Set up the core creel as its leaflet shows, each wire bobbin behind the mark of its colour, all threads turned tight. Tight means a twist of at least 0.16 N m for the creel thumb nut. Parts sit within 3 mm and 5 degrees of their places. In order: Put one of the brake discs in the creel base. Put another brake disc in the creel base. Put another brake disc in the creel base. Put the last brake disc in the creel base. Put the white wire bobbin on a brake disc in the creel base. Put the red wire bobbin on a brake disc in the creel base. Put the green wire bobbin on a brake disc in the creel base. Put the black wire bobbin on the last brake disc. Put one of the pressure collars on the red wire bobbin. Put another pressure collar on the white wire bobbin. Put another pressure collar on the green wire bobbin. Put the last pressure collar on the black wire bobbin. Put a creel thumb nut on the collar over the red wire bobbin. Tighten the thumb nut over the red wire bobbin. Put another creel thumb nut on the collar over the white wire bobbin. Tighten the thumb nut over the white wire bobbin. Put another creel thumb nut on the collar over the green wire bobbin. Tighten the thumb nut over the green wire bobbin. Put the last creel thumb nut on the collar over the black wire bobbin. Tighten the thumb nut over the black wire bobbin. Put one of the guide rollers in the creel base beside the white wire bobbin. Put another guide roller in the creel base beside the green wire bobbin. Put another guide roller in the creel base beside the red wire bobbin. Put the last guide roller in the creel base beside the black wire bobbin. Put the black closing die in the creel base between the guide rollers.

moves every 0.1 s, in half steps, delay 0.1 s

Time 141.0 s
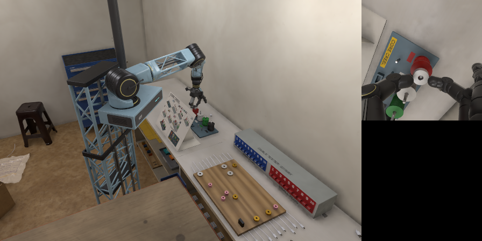C532 R531763723500600500560500580027t500472658i530611668m500522660r470610668e520624631

R500524500
R499514499
R500504500
R499500499500500500500t500501500
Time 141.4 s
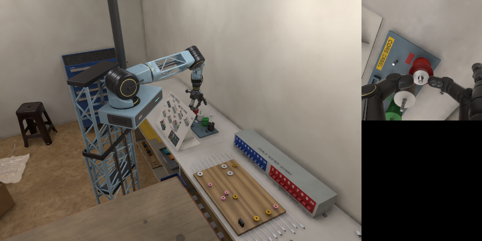C532 R531766723500600500560500580027t500472658i530611668m500522660r470610668e520627631

Rm500499500
R500500500500498500500t500499500m500501500
hold
Rt500498500m500502500
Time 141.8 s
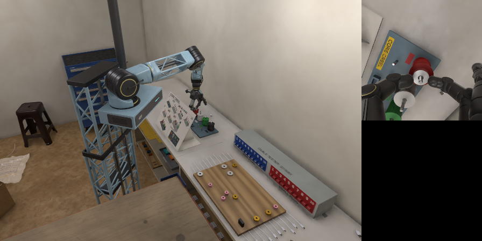C532 R531767723500600500559500580028t500471658i530611668m500523660r470610668e520628631

Rt500498500i500503498m500504500r500503498
Rt500495500i500508494m500507500r500508494
Rt500495500i500510492m500507500r500511492
Ri500509492r500510493
Rt500498500i500507495m500503500r500507495
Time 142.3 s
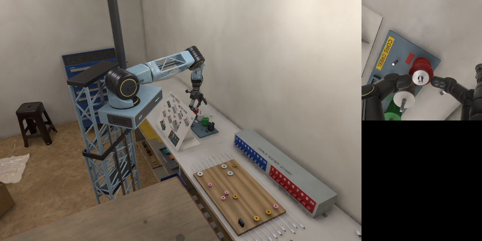C532 R531767723500600500559500580039t500467658i530619662m500530660r470619661e520628631

R499498499t500501500m500499500
R499490499t500499500i500502498m500502500
R500478500i500501499r500501499
R501458499r500501499
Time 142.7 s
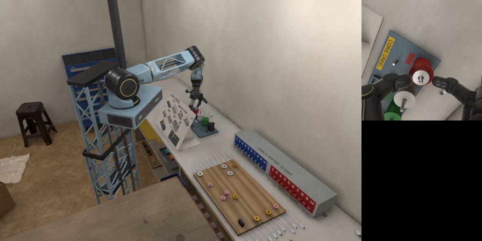C532 R531765723500600500559500580042t500466658i530623658m500531660r470624658e520626631

R501442496e509458487
R510440477t500499500e521452470
R518448452
R529462422
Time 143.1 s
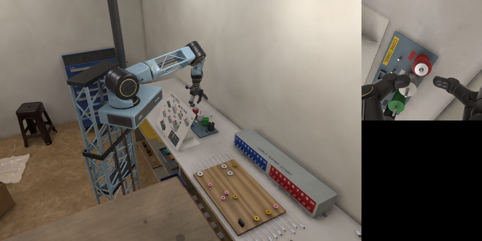C532 R533754720501600500559499580044t500465658i530625657m500533660r470624657e524615625

R541474397
R547484381
R549492375e546458409
R546496373e541464411
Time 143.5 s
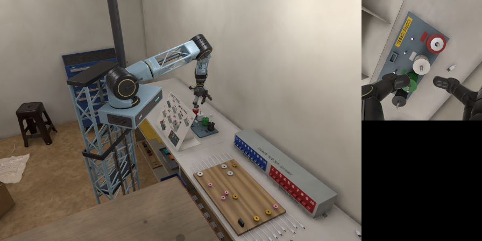C532 R541749698501600501559499581044t500465658i530625657m500533660r470625657e532603609

R545500371e537466410
R542498371e530466415
R538500370e526468413
R535500370e523470411
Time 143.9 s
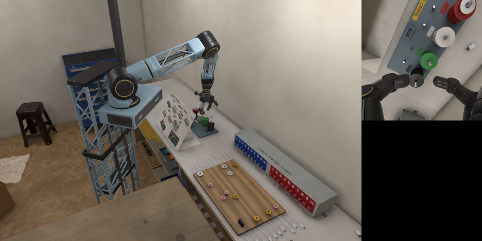C532 R550749672501600500559499581044t500465658i530625657m500533660r470625657e539595590

R533498369
R530498369
R529498371
R526500368e510478407
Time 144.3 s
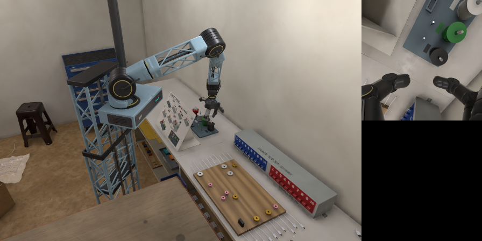C532 R557749644501600500559499581044t500465658i530625657m500533660r470625657e542588572

R523500368e507480405
R516502364e502478408
R508500368e496474414
R496498368
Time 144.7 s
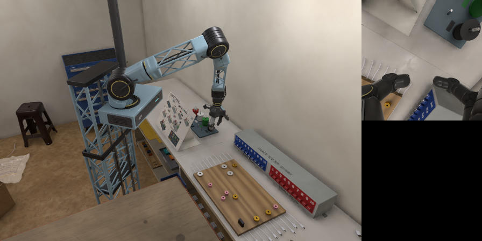C532 R562750616500600500559500581044t500465658i530625657m500533660r470625657e542583553

R488500366
R475500368e483468429
R464500372e480468435
R450498376e478464449
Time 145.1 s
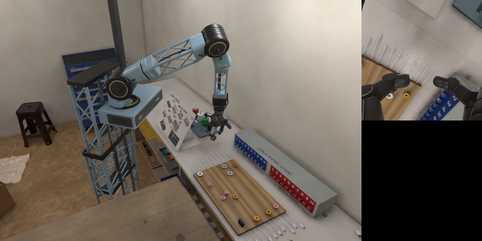C532 R558749588501600500559500581044t500465658i530625657m500533660r470625657e539576538

R440500380e478464462
R435502392t500499500m500501500e481470473
R435506402499502501500e486480471
R437512412e491498447
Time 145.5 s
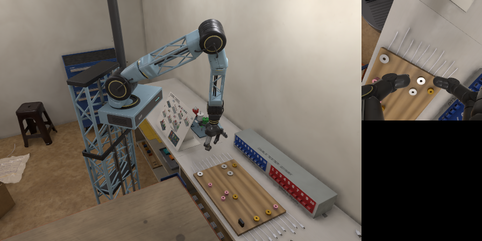C532 R546750564501600500559499581045t500465658i530625657m500533660r470625657e535570531

R440526417
R444536421
R452556431500500500500
R457578443
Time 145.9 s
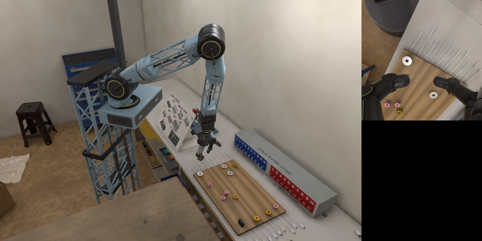C532 R534756547500600500560500580046t500464658i530625657m500534660r470625657e534579509

R472586462
R486578480
R494558495
R497538500e508542488
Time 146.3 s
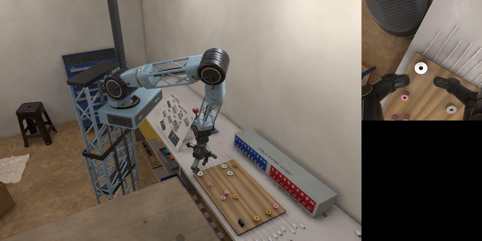C532 R529772540500600500560500580046t500464658i530625657m500534660r470625657e536598496

R501518499
hold
hold
hold
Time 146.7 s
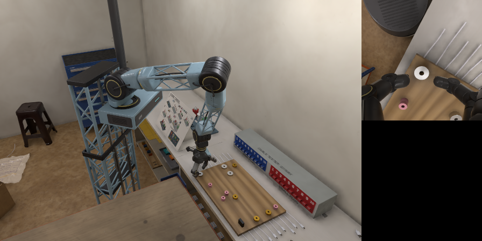C532 R529776540500600500560500580046t500464658i530625657m500534660r470625657e536600496

hold
R500504503
R500510503
R501520501
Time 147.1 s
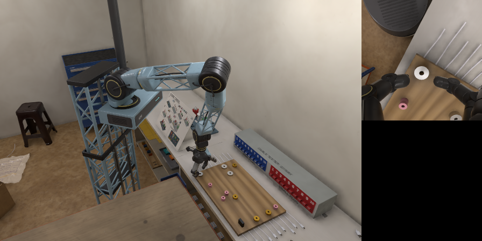C532 R529777540500600500560500580046t500464658i530625657m500534660r470625657e537602496

R501524501
R501520501
R500514500
hold
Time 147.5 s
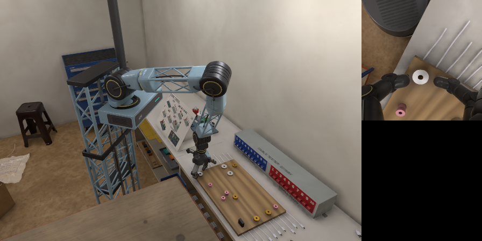C532 R529781540500600500560500580046t500464658i530625657m500534660r470625657e538606495

hold
hold
Rm500498500
Rt500503500m500495500
R500500500
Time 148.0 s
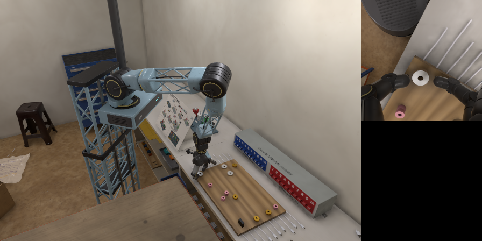C532 R529781540500600500560500580044t500465658i530625657m500532660r470625657e537606495

Rm500495500
Rt500505500m500495500
Rt500505500m500495500
Rt500505500m500495500
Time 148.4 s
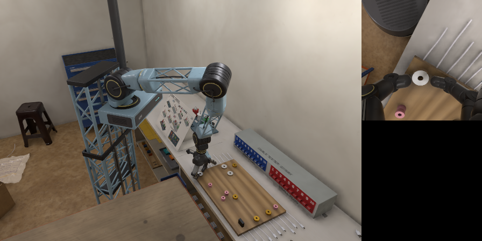C532 R529781540500600500560500580033t500469658i530625657m500526660r470625657e537606495

Rt500504500m500495500
Rt500503500m500495500
Rt500500499i500499501m500498499r500499501
Ri500494505m500497498r500495504
Ri500493506r500493506
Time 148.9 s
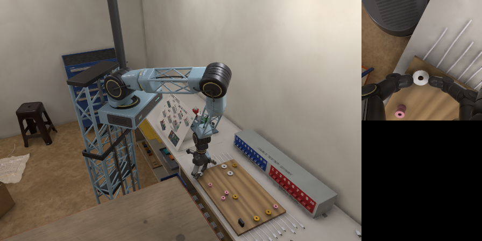C532 R529781540500600500560500580028t500471658i530624657m500523660r470624657e537606495

Rt500503499i500492506m500497499r500493506
Ri500492506r500493506
Ri500493505r500495503
R500498500i500495504r500499501
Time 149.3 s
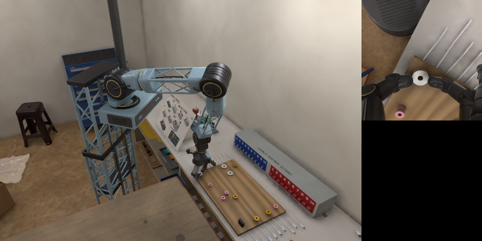C532 R529781540500600500560500580028t500471658i530615665m500522659r470616664e537606495

R500492500r500501499
R500480500i500498501
R500456500
R503432503
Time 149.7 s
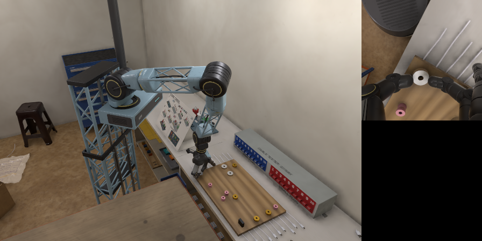C532 R529778540500600500560500580028t500471658i530610668m500522660r470613667e536602495

R508412512e476412509
R515398522e470400513
R531400541
R546410565
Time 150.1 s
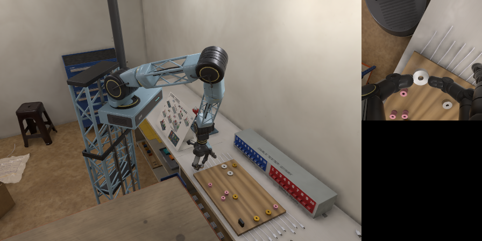C532 R531759543501600500560500580028t500471658i530610668m500522660r470613667e531581500

R564436591
R574460603
R576482610e522498584
R574494616e528524559
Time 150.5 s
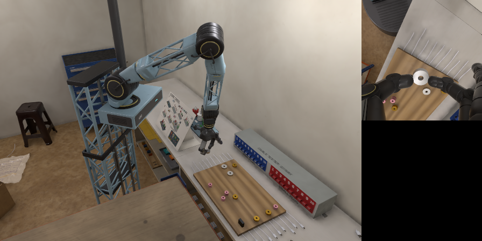C532 R545747562500600500560500580028t500472658i530610668m500522660r470613667e534571522

R563500622e530536553
R553500627e529536561
R542500631e525534568
R531500634501498499500e523534577
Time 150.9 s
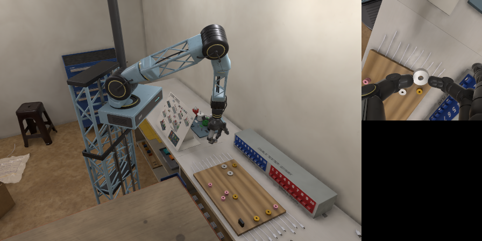C532 R557747588500600500560500580028t500472658i530610668m500522660r470613667e540579535

R520500635e519532581
R511500635e515530588
R501498637e511530590
R494498636e507530592
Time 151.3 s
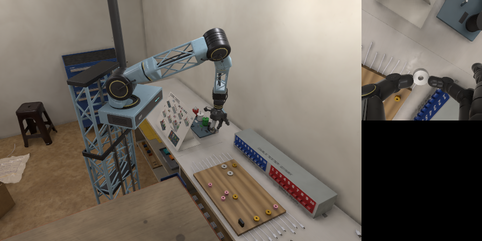C532 R561747617500600500559500580028t500472658i530610668m500522660r470613667e544586552

R488500637e503530593
R486500637e499532595
R481498636e495532597
R475500633e490532596
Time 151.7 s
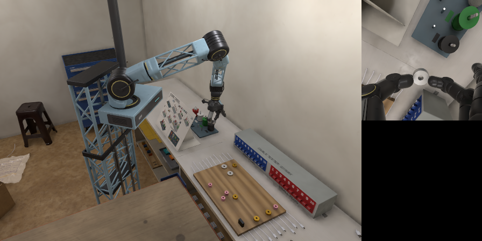C532 R558747646500600500559500580028t500472658i530610668m500522660r470613667e544593572

R468500632501498499500e486532594
R463500633e480534598
R458500631e476534596
R455502629e472536595
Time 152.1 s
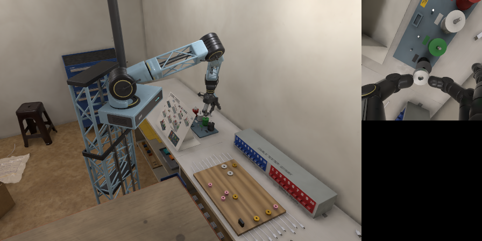C532 R550747678500600500559500581028t500472658i530610668m500522660r470613667e540601592

R455510620e469540593
R458518610e468548587
R467530586
R479538557
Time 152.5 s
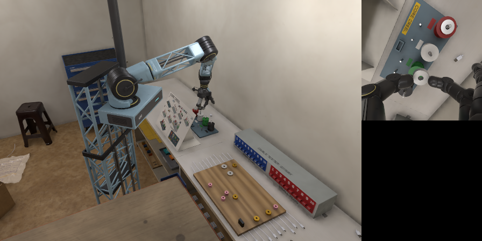C532 R543750699500600499559501581028t500472658i530610668m500522660r470613667e534611610

R490538526
R496530507
R500516500
R501506499500500500500
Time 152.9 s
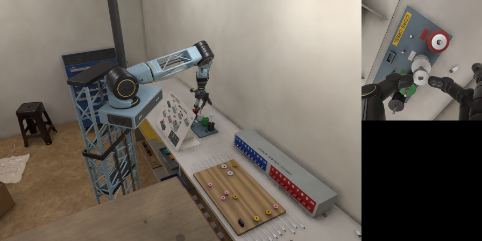C532 R540757704500600500559500581028t500472658i530610668m500522660r470613667e532616614

R500500497500500500500
hold
hold
R501504499
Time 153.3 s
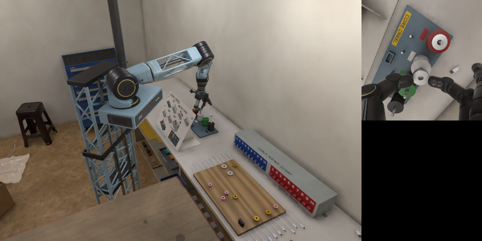C532 R540757704500600500559500581028t500472658i530610668m500522660r470613667e532616614

R501512499
R500518497
R500520497
R499526499
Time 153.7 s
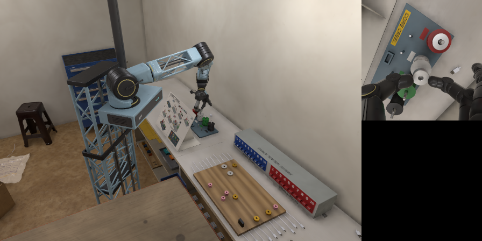C532 R541760704500600500559500581028t500472658i530610668m500522660r470613667e532618615

R500530500
R499526501
R500518500
hold
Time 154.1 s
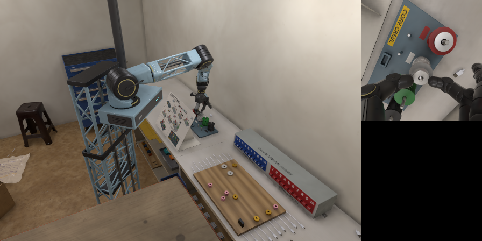C532 R541766704500600500559500581028t500472658i530610668m500522660r470613667e531623616

Rt500502499m500497499
R499500499t500501500m500499500r500501499
Rt500499500m500501500r500501500
hold
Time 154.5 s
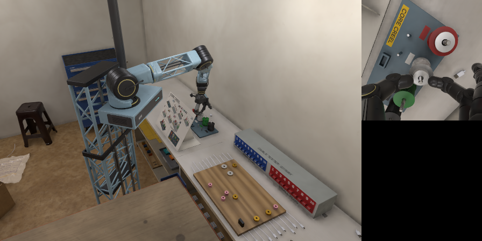C532 R541767704500600500559500581028t500472658i530610668m500522660r470611668e531622616

Rr500501499
Rt500498500m500502500r500500501
Rt500497500m500503500r500501500
Rt500494500i500503498m500508500r500503498
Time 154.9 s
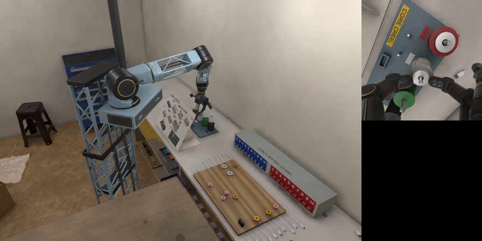C532 R541767704500600500559500581030t500470658i530610668m500524660r470613667e531623616

Rt500496500i500509494r500507494
Ri500510493r500508493
Rt500498500i500510493m500503500r500505496
R500492500i500506495m500502500r500509492e504502496
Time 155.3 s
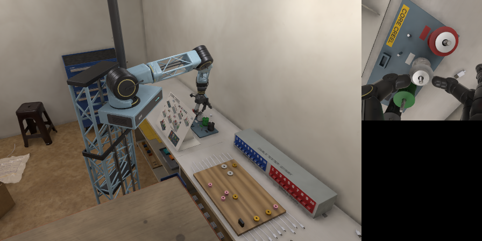C532 R541767704500600500559500581042t500466658i530619662m500531660r470616665e531623616

R500482500i500504496
R501464499r500505496
R501446499r500505496
R502442483i500501499
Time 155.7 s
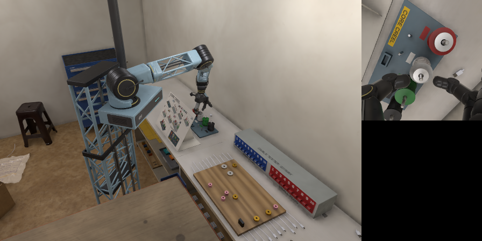C532 R541761704500600500559500581044t500465658i530624657m500533660r470622660e532618614

R506448460
R514460427e525450442
R519470400r500502498e531448423
R523480381e532450413
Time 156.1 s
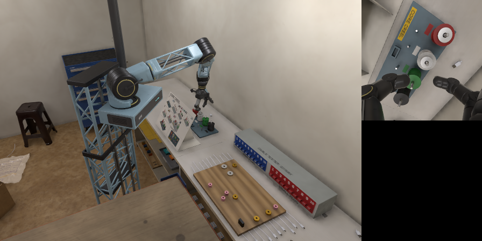C532 R543752693501600500559499581044t500465658i530624657m500533660r470623658e536606603

R523488371
R523496368499498501500
R523498368e520460411
R523498371e519468410
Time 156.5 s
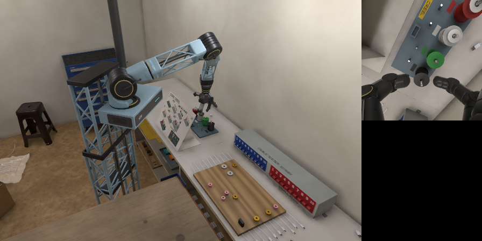C532 R548750667501600501558499582044t500465658i530624657m500533660r470623659e541595585

R525500370e516470407
R525500370e510472413
R525500370e507472410
R523500371e504474408
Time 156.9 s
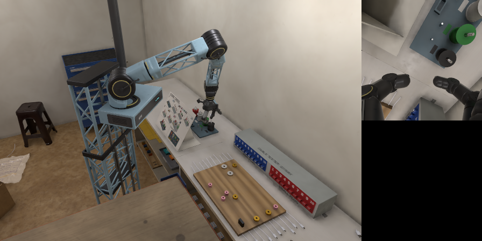C532 R553749640501600500558499582044t500465658i530624657m500533660r470623659e543589566

R525500370
R525498370
R523500371e494482407
R523500371500498500500
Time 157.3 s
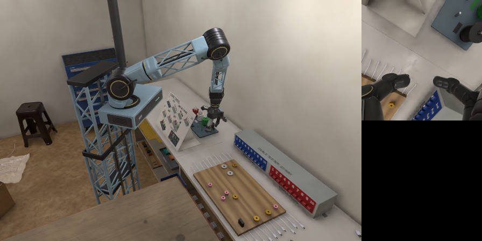C532 R558749612500600500558500582044t500465658i530624657m500533660r470623659e543584547

R525500370t500501500
R525502370t500499500m500501500e487492403
R525506372
R524520374
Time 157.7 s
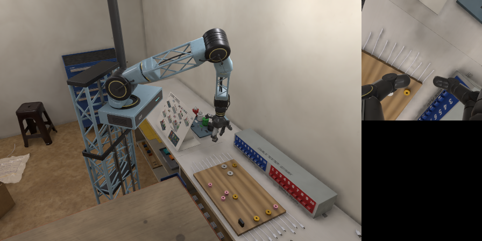C532 R563750585501600500557499582045t500465658i530624657m500533660r470623659e540582527

R522538378
R518560398e502546435
R514580421
R508586449
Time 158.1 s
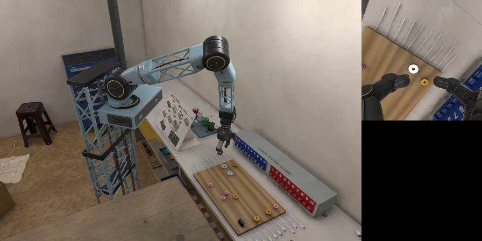C532 R568759561500600500557500582046t500464658i530624657m500534660r470623659e540591513

R506580476
R502562494
R500540497
R500520500
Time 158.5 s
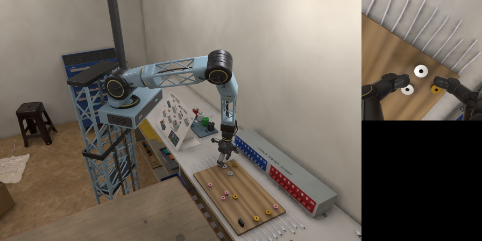C532 R569775556500600500557500582046t500464658i530624657m500534660r470623659e544601514

R500506500
hold
hold
R500502500
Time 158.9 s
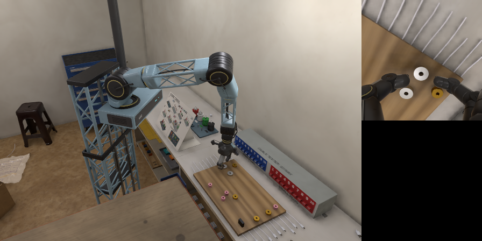C532 R569776556500600500557500582046t500464658i530624657m500534660r470623659e544602515

R500510500e501512496
R501518501
R501522501
R503520500
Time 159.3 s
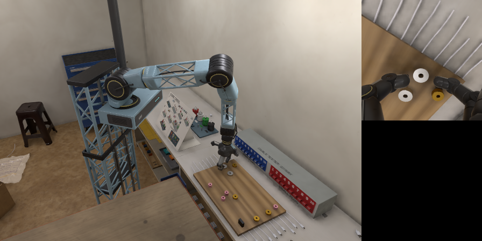C532 R569779556500600500557500582046t500464658i530624657m500534660r470623659e545605515

R500512500
hold
hold
R500500500
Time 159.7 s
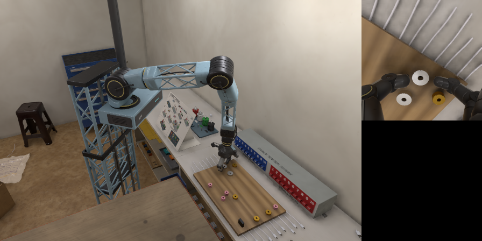C532 R569781556500600500557500582046t500464658i530624657m500534660r470623659e545606516

Rm500498500r500502498
Rt500503500m500495500
hold
Rt500503500m500495500
Rt500505500m500495500
Rt500505500m500495500
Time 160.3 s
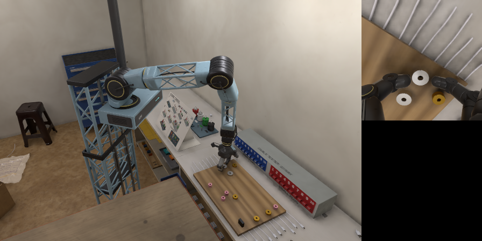C532 R569781556500600500557500582038t500467658i530624657m500528660r470622660e545606516

Rt500505500m500495500
Rt500504500m500495500
Rt500503500m500495500
Rt500500499i500500501m500498499r500502498
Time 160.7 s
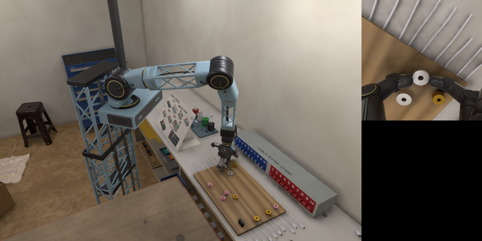C532 R569781556500600500557500582028t500471658i530624657m500523661r470622660e545606516

Ri500497503m500497498r500499500
Ri500494505r500498502
Rt500503499i500493506m500497499r500498502
Ri500492506r500499500
